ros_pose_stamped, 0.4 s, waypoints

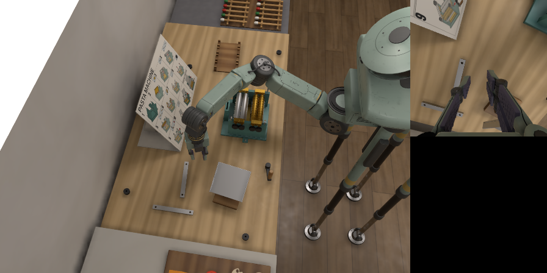R 751 216 103, -1 0 -100, -94 -35 1, 34. Base. Camera 583 918 1387, 10 -52 -85, -99 -16 -2
pose: {position: {x: 0.7513, y: 0.2160, z: 0.1034}, orientation: {x: 0.823, y: -0.568, z: -0.005, w: 0.001}}
gripper: {position: 0.0336}
base: {forward: 0.0000, left: 0.0000, turn_left: 0.000}

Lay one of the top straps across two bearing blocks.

pose: {position: {x: 0.8011, y: 0.2586, z: 0.0663}, orientation: {x: 0.736, y: -0.677, z: 0.002, w: -0.001}}
